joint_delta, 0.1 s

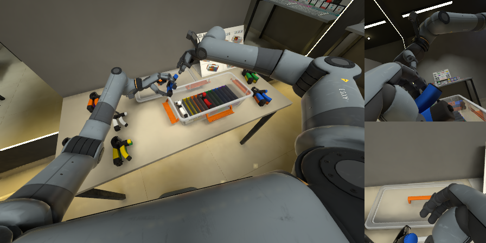R joints 69 61 -67 92 81 -45 71, 702 -127 269, -7 60 -79, 97 -14 -20, 45, tips 17 16 123, 26 77 125, 6 77 125, -13 40 66. L joints 46 14 -15 58 111 -72 -59, 627 -52 214, -21 -78 -59, -30 62 -72, 54, tips 16 -13 124, 27 -85 125, 6 -81 124, -13 -42 57. Torso joints 673. Base. Camera 120 -14 656, 55 -11 -83, -20 -98 0

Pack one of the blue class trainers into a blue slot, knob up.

R493498491516462511534493t500504501i499495500m500496500r500500500 L498501500503500501500485t503469493i499516499m500518495r500501500 B500500500
